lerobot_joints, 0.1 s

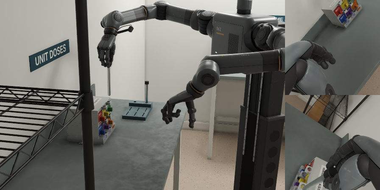R joints 73 84 -76 87 -60 51 145, 607 -258 353, 0 -1 -100, 72 70 0, 15, tips 16 31 124, 25 63 125, 6 61 124, -14 42 56. L joints 26 89 -33 117 101 -48 -26, 522 290 251, 0 1 -100, -58 81 1, 72, tips 17 -2 124, 28 -91 125, 6 -91 124, -13 -40 66. Torso joints 824. Base. Camera 1152 1401 771, -38 -87 -31, -92 40 0
{"right_j1.pos": 72.9, "right_j2.pos": 84.2, "right_j3.pos": -75.6, "right_j4.pos": 86.6, "right_j5.pos": -60.2, "right_j6.pos": 50.6, "right_j7.pos": 145.1, "right_grip.pos": 15, "right_thumb_x.pos": 16.4, "right_thumb_y.pos": 30.6, "right_thumb_z.pos": 123.9, "right_index_x.pos": 25.0, "right_index_y.pos": 63.2, "right_index_z.pos": 125.1, "right_middle_x.pos": 5.6, "right_middle_y.pos": 60.7, "right_middle_z.pos": 124.4, "right_ring_x.pos": -13.5, "right_ring_y.pos": 42.3, "right_ring_z.pos": 56.5, "left_j1.pos": 26.3, "left_j2.pos": 88.8, "left_j3.pos": -33.1, "left_j4.pos": 117.2, "left_j5.pos": 101.5, "left_j6.pos": -48.3, "left_j7.pos": -25.7, "left_grip.pos": 75, "left_thumb_x.pos": 16.7, "left_thumb_y.pos": -2.3, "left_thumb_z.pos": 123.8, "left_index_x.pos": 27.6, "left_index_y.pos": -90.9, "left_index_z.pos": 125.0, "left_middle_x.pos": 5.6, "left_middle_y.pos": -91.1, "left_middle_z.pos": 124.1, "left_ring_x.pos": -13.1, "left_ring_y.pos": -40.1, "left_ring_z.pos": 66.4, "t1.pos": 824.2, "forward.pos": 0.0, "left.pos": 0.0, "turn_left.pos": 0.0}

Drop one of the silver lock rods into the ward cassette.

{"right_j1.pos": 72.6, "right_j2.pos": 82.0, "right_j3.pos": -75.9, "right_j4.pos": 85.1, "right_j5.pos": -60.6, "right_j6.pos": 50.0, "right_j7.pos": 144.7, "right_grip.pos": 0, "right_thumb_x.pos": 19.1, "right_thumb_y.pos": 49.6, "right_thumb_z.pos": 117.9, "right_index_x.pos": 24.0, "right_index_y.pos": 51.7, "right_index_z.pos": 121.6, "right_middle_x.pos": 5.6, "right_middle_y.pos": 53.4, "right_middle_z.pos": 121.2, "right_ring_x.pos": -13.3, "right_ring_y.pos": 41.9, "right_ring_z.pos": 56.6, "left_j1.pos": 26.2, "left_j2.pos": 88.9, "left_j3.pos": -33.1, "left_j4.pos": 117.5, "left_j5.pos": 101.5, "left_j6.pos": -48.2, "left_j7.pos": -25.6, "left_grip.pos": 75, "left_thumb_x.pos": 16.7, "left_thumb_y.pos": -2.4, "left_thumb_z.pos": 123.8, "left_index_x.pos": 27.8, "left_index_y.pos": -91.2, "left_index_z.pos": 125.0, "left_middle_x.pos": 5.6, "left_middle_y.pos": -91.2, "left_middle_z.pos": 124.0, "left_ring_x.pos": -13.2, "left_ring_y.pos": -40.2, "left_ring_z.pos": 66.1, "t1.pos": 824.2, "forward.pos": 0.2, "left.pos": 0.0, "turn_left.pos": 0.0}
